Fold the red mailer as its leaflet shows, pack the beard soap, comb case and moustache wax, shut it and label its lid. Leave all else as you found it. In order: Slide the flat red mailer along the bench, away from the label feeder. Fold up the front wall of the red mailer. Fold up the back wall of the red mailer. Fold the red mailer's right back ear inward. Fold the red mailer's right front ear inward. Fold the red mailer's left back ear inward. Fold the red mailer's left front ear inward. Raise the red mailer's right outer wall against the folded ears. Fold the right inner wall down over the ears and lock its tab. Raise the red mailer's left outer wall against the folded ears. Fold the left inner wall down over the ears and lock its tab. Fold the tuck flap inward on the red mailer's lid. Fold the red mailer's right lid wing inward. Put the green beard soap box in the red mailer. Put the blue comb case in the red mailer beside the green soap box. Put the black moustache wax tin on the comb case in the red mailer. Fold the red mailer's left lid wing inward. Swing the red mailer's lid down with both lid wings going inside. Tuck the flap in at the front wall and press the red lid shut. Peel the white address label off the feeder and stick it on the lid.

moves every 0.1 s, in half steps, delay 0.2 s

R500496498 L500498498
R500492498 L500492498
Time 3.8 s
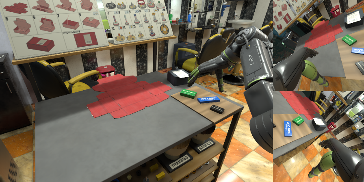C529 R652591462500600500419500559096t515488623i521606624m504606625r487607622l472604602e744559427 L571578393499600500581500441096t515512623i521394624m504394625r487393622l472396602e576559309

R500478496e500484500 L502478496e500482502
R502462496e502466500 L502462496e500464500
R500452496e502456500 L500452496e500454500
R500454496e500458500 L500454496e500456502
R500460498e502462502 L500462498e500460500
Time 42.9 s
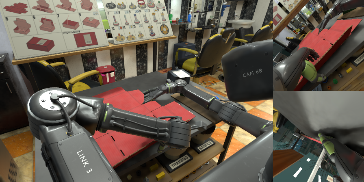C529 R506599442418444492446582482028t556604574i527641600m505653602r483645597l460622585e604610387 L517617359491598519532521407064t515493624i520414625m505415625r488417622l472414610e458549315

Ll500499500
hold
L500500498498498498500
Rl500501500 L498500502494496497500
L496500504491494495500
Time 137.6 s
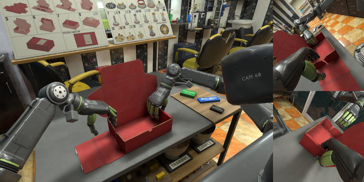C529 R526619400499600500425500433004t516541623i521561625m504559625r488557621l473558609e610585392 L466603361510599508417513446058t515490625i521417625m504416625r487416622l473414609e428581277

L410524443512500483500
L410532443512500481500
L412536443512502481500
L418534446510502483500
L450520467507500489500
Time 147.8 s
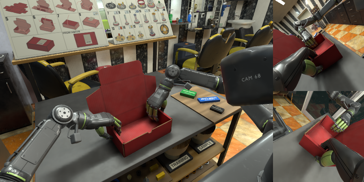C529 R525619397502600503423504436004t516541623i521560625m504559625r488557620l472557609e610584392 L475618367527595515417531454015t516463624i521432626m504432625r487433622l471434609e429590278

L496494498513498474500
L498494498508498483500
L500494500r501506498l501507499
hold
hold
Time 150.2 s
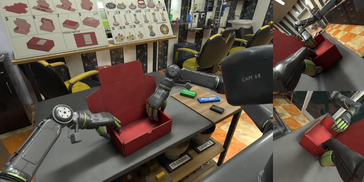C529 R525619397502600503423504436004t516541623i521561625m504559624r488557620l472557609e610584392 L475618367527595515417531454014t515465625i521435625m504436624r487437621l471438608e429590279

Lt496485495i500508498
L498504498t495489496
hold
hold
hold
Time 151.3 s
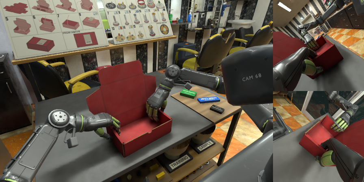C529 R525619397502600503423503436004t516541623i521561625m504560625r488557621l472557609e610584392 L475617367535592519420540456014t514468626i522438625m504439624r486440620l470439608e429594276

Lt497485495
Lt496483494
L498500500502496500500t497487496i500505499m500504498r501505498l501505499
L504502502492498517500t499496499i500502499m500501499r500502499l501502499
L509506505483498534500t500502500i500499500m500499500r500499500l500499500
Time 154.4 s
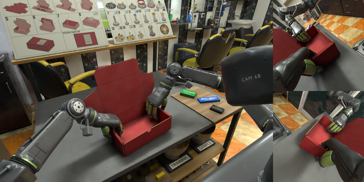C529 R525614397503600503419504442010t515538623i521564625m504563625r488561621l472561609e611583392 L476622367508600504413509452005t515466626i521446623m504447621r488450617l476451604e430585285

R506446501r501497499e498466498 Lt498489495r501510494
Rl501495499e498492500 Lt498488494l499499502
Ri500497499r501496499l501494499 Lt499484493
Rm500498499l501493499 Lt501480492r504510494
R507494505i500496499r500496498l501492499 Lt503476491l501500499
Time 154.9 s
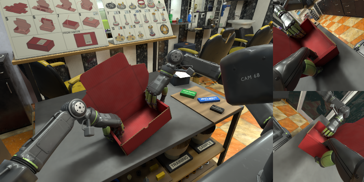C529 R524602396504600503418505443010t516538623i521563625m504563625r488563621l472565610e608575392 L477622368509599506413511453005t513465625i521445623m504446621r485449617l475451605e430585285

R507514505r500495498
R507536507500502504500l501492498
R507546507500500502500i499497499
R504550504500500502500l501494498 Lt498496500r501508497l501502499
R502552502500498502500e510520501 Lt499494500r501509496l502504498
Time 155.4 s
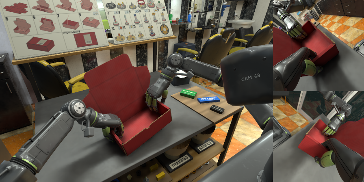C529 R525607397503600503418505443008t515538623i521560625m504561624r488560620l472561609e609578392 L477623368509599506413511452004t514463624i521443623m504445621r488448617l476450605e430585285

R502550502 Lt499490500r501510495l502505497
R502530502 Lt500487498r502510494l503506496
Rt501502499i501500500r500499500l501498500 Lt501480495r502510493l502507496
Rr499500500l501499500 Lt501479493l503508495
Rt501502499r499500500l501500500
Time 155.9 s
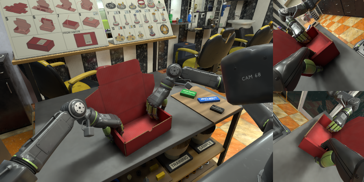C529 R525618398503600503419504442008t515537624i520559624m504561624r488559620l472558608e611583392 L477623368509599505413510452006t514466627i521445623m504446621r488449617l477450605e430585285

Rt500494499i500505500m500505500r500504500l501507500
R502496502500502502500t500484501i500514501m500511501r500512501l502516500
R504492504t500482501i500516501m500511501r500513501l502516500
R502494502500502502500t499488502i500510501r500513500l501512500
R502496500t499495501i500504500m500503500r500506500l499505500
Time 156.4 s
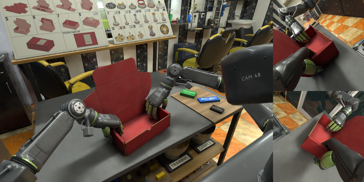C529 R525617398502600503418504442018t516532623i521565625m504566624r488564621l473565609e612583392 L476623367508600504413509452005t514466626i521445623m504447621r488451616l477452603e430585285

R504496500496498504500r500501500
R506488499492496505500l499500500
R504462502
R502434500498500502500i500499500
R502420498i500498500 Lt498493497r501503500l498497502
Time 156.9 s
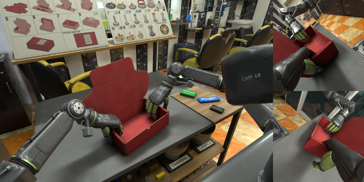C529 R526615399499600500419499442039t515520625i521575625m504573625r488574621l473576609e612584392 L476623367508600504413510452005t515466626i521445623m504447621r488452615l478454603e430585284

R502426498l500499500 Lt498490495r501505499l496494504
R504450502 Lt498491495r502506499l495493504
R504478502r500499500l499496501 Lt499487493r502507498l498497502
Rr500498500l499494501 Lt500483492r501508497l501501499
Rl500493501 Lt501479492r500510495l503503498
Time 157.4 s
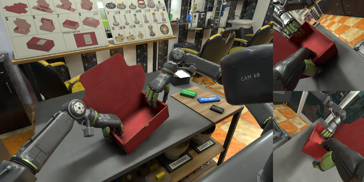C529 R526600398499600500420499441039t515520625i521574625m504574625r487576622l473580609e609577392 L476623368509599506413511452005t514465625i521444623m504447621r489451617l474449606e430585285

Rr500497500l500492501
L495506494496500502500t501497500i499495502m500494504r499492504l497491504
Rl500492500 L498506496489504513500t502490497i499500500m500496503r499494504
L502508500482508524500t502482493i499506498m500500501r500496503l497492504
Rl501493500 L506508501479510528500t502482493i500512496m500506498r500502499
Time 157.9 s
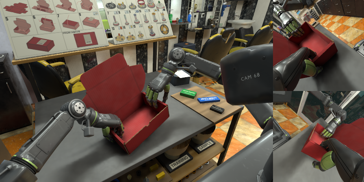C529 R526600398500600500420500440038t515520625i521573625m504574625r487574622l472578610e609577392 L476623368508600504412509453006t515463624i521440624m504443623r488447619l474446607e430585285

L506510501479510530500t501484494i500513496m500507497r500501500
L506512499479510532500i500510497
Rr500501500l500501500 L506512499479510530500i499513496
Rl499505500 L502512498486508520500i499511496r500501500
L498512496497504506500t500482493i500509498
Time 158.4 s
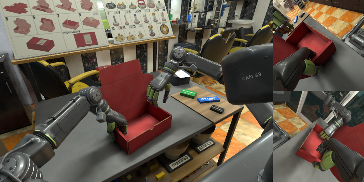C529 R526599399499600500419499442038t515520625i521573625m504573625r487573622l473570610e610577392 L477623368482597487410478462004t516462624i521440624m504444623r488446621l472441609e436578297

L493510495505500493500
L493510493511500485500i500508498m501503499r500499500
L493510493512500479500
L493510493512502479500e483522468
L493510495507502487500t499483493i499510496m500504498r500501500
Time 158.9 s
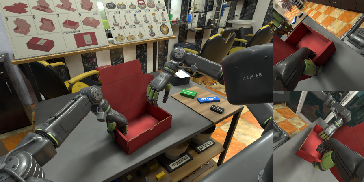C529 R526599399498600500419498442038t515520625i521573625m504573625r487574622l472575610e610577392 L477623368485598490409483463004t516462624i521441624m504445623r488446621l472441609e436578299

L497510494
hold
Lt498485494i500512496m500506497r500499500
R497498494500504500500t500506500i500495500m500495500r500495500l500496500
R486494477498522504500e520492496
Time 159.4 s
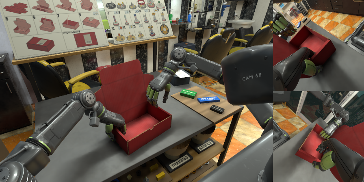C529 R526599399498600500419499442038t515520625i521573625m504573625r487574622l472575610e610577392 L477623368494600494408492462004t516461623i520440624m504444623r488447621l472441609e434581294

R474490458499542506500t500506500i500495500r500495500
R468488447499550508500t500506500i500495500m500495500r500495500l500495500
R466488445499552508500t500505500i500495500m500495500r500495500l500495500
R466490445497552508500t500505500i500495500r500495500l500494500
R466490445497552510500t500505500i500495500m500495500r500495500l500494500
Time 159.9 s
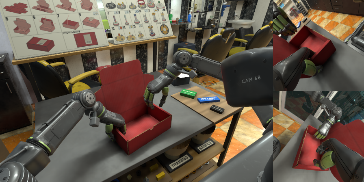C529 R521597390493600500405494469024t515528625i521566625m504567625r487567622l472570610e615575391 L477623368494600494408492462004t515461623i520440624m504444623r488445621l472441609e434581294

R464492445499552510500t500505500i500495500m500495500r500495500l500494500 Lt498486495m501506497r500501500
R460494446499552508500t500505500i500495500m500495500r500495500l500494500
R454496444501552508500t500506500i500495500m500495500r500494500l500494500
R450498447503552508500t500505500i500495500m500495500r500494500l500494499
R448500447503552508500t500506500i500495500m500495500r500494500l500493499 L498508496
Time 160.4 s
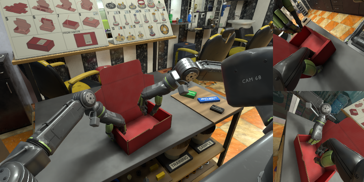C529 R511596375486599504403486517009t515535625i521559626m504559625r487559622l472560610e614568390 L477623368494600494408492462004t515461623i520440624m504444623r488446621l472441609e434581294

R449500449503554508500t500505500i500494500m500495500r500495500
R450500449505554508500m500495500e383450478 Lt497485494r500499500
R450502449505552508500t500506498i500497499m500499499
R453514451505548508500t501512495i500494497m500498498
R461528458503542506500t501511496m500499499
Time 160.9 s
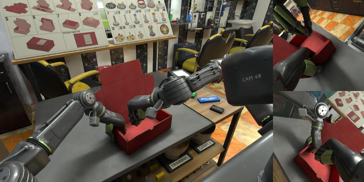C529 R497596362483597515424477560000t515541625i521553626m504552625r487552622l472553609e589556387 L477623368494600494408492462004t515461623i520440624m504444623r488446621l472441609e434581294

R477518476502524504500t501505499i500496499m500499500 Lt496486495m500507496r500501500
R493506493
R504500500500502500500
R504498500
hold
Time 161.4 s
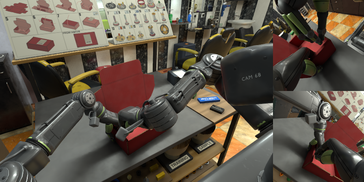C529 R490600355484596521441474577000t515544625i522553626m504552625r487551622l472553609e567553379 L477623368494600494408492462004t515461623i520440625m504444623r488446621l472441609e434581295

hold
Rt500504498i499497499
hold
R504498500
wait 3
R500510500
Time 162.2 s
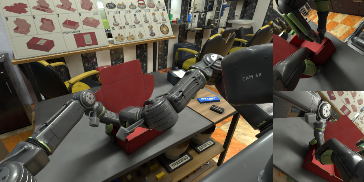C529 R490600355485597521441474577000t514543624i521553626m504552625r487551622l472553609e567553379 L477623368494600494408492462004t515461623i520440625m504444623r488446621l472441609e434581294

R500520500
R502520500
R502516500
R502516498498500500500
R502522498i500497499e498506500
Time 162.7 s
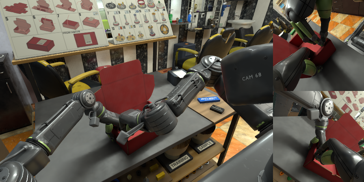C529 R490604355484596521442473577000t514543624i521553626m504552625r487551622l472553609e567555379 L477623368494600494408492462004t515461623i520440625m504444623r488446621l472441609e434581294

R502530500
R502534500
R502536500 Lt497487495m501508496r500499500
hold
hold
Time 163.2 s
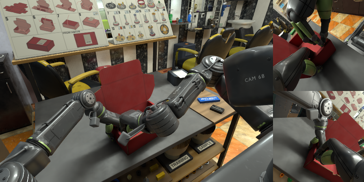C529 R490604355482596522443471577000t514543624i521553626m504552625r487551622l472553609e567555379 L477623368493600494408492462004t514461624i520440625m504444623r488446621l472441609e434581294

hold
Rt501504499 L500502498t498493498i500506498m500504498
L502494498500500500500t500499500i500500501m499500500
Ri500498499 L504492496502494498500t500502500i500498500m500498500r500498500l500498500
L504492496504486496500t500504500i500496500m500496500r500496500l500495500
L504494496505484493500t501512500i500489500m500488501r500488500l500487500
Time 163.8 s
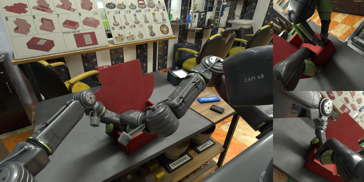C529 R490604355481596522443471577000t514543624i521552626m504552625r487551622l472553609e567555379 L477623368493600495408492461007t514463624i520439625m504443623r488446621l472441609e434581294

L502496496505484493500t501514500m500488501
L502496498506484495500t501510500i501495500m500491501r500490501l500491500
L502496498506484495500m500497501r500493501
L502496500502490496500m500499501
Rt500503498 L500498500500496498500
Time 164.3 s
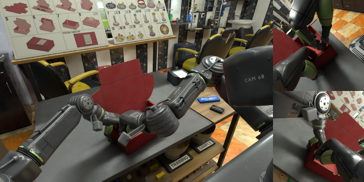C529 R490604355481596522443471577000t515543624i521553626m504552625r487551622l472553609e567555379 L478621366498600499414498449031t515476624i520429625m504431624r488434621l472429609e431582288

L500500502
hold
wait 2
L498500504
L496502504
Rt501504499
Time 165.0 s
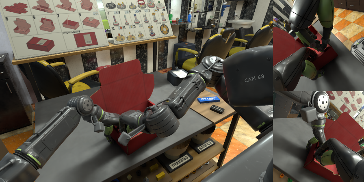C529 R490604355481596522443471577000t514543623i521553626m504552625r487551622l472553609e567555379 L479621366500600500416500445032t515477624i521430625m504430625r488429622l472427609e431582287

hold
Ri500497499
hold
R502524498t500502500i500499500m500501501r500501500l500502501 L498500504t500510500i500490500m500490500r500490500l500490500
R502498496t500490502i501510502m499512502r499512501l497511503 L495500511t500519500i500481500m500484500r500483500l501484500
R506470495t500473502i501522501m500523502r500524501l498524502 L493498511m500484500r500484500
R518442500502500498500t501469500i500526500m500526500r500527500l500526500 L496498504m500489500r500489500
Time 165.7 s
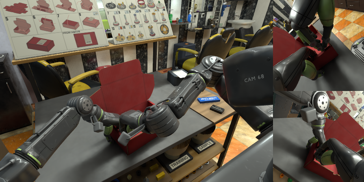C529 R490604355481596522443471577000t515543624i521553626m504552625r487551622l472553609e567555379 L478621367500600500416500445032t515477624i521430625m504430625r488429622l472427609e431582287

R535430506504498504500t500474499i499518499m500517499r501518499l501520499e540462502 Ll500496499
R540432518509496507500t500487498i499513498m500513498r501510499l501512498
R538438532511496509500r500507499l501507499 L506498499
R532442541513496509500t500499500m500505500 L510500497500498502500
R531444543513496511500 L512498495498498502500
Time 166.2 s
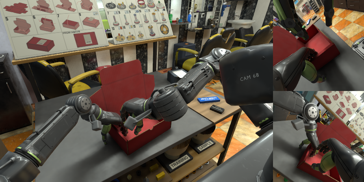C529 R494593356482596523441471576052t515512625i521579626m504578626r487579622l471582611e575548380 L477621368500600500416500445070t515496624i521411625m504411625r487410622l473410609e431582288

R529444543513498511500r500501500 L513496493498498502500
R525446546513498511500 L515496492
R519446550513500511500e555494502 L515498492498498504500
R512448555513500509500 L516498494
R504452558511502507500 L516498494498498502500
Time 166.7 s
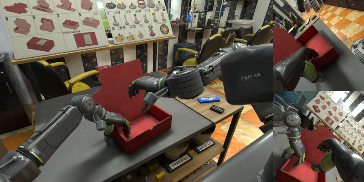C529 R502576369471590534443455569060t515509624i521584625m504585625r487585622l472587610e591545383 L480621367499600499417498444070t515496624i521411625m504411625r487410622l473409609e431581288

R498454559511504509500 L513498493
R496456559511504509500 L513498493498498502500
R496456559511502509500 L511500493e500492500
R496456561511502509500 L508508495e502494504
R492462561513504509500e508504501 L504516498
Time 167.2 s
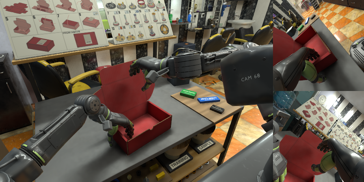C529 R502564384466584543448445565060t515509625i521585625m504585625r487585622l472587610e600546384 L483621366497600497418496443070t515496624i521411625m504411625r487410622l473409609e431580288

R482474562513504511500e498510504 L502520498
R472484563515502512500e491516509 L500518498
R464504562517500512500
R467510550515500511500 Lm500498501
R483508526509500507500 L500516498
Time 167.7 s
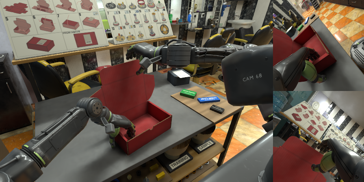C529 R497554403459574554455432559060t515510625i521585625m504585625r487585622l472587610e601548385 L484623365497600498418497442069t515496624i521412625m504412625r487410622l473409609e431580288

Li499499500m500497501
Li499498501
Lm500496502
hold
R502502500
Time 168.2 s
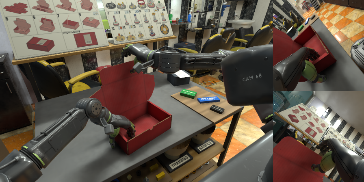C529 R492555410455567559459426554060t515510625i521585625m504585625r487585622l472587610e598552387 L484623365498600499418498442069t515496624i521412625m504412624r487410622l473409609e431580288

R502518502502500502500 Lm500496501
R504540504506500503500 Li499497500
R505552506509500505500e505532512 Lm500495501
R504554504509500507500e503530510
R504540502515500512500
